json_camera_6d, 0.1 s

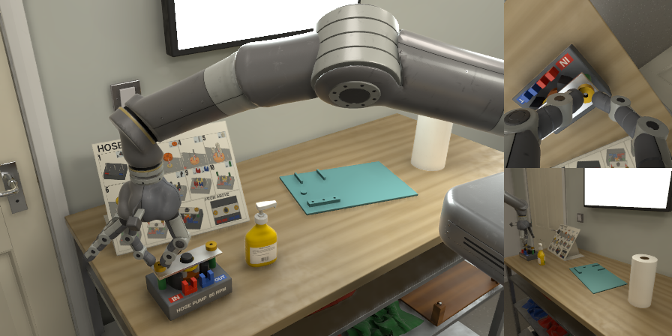R -186 173 941, 1 89 46, -99 -6 14, 9, tips 0 -17 176, 30 125 157, 0 15 178, -30 125 157. Base. Camera 1535, -1 -89 -46
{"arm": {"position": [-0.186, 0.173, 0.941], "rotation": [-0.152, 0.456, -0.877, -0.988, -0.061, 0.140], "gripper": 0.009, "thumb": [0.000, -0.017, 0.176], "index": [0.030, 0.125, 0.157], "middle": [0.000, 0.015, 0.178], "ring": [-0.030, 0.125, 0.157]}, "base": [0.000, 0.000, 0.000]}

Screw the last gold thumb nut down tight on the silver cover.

{"arm": {"position": [-0.186, 0.174, 0.942], "rotation": [-0.204, 0.452, -0.868, -0.979, -0.084, 0.186], "gripper": 0.001, "thumb": [0.000, -0.013, 0.176], "index": [0.030, 0.125, 0.157], "middle": [0.000, 0.011, 0.178], "ring": [-0.030, 0.124, 0.157]}, "base": [0.000, 0.000, 0.000]}
